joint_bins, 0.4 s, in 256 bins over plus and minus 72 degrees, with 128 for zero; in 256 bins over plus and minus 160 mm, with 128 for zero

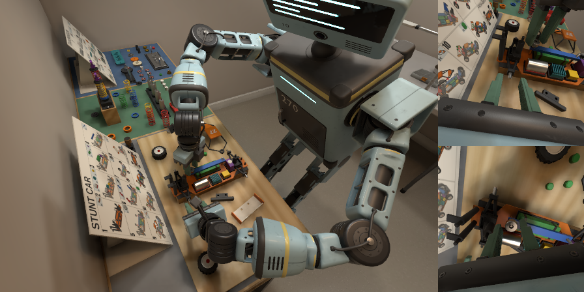R joints 130 7 -118 78 -69 69 122, 542 -23 105, 0 0 -100, -86 -52 0, 32. L joints 90 37 -72 74 124 -60 107, 589 101 88, 0 -85 -53, -100 0 -1, 30. Torso joints 423. Base. Camera 709 437 742, -35 -59 -73, -88 47 4

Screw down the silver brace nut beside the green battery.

122 131 137 128 119 134 41 74 128 128 128 128 128 128 128 70 128 128 128 128
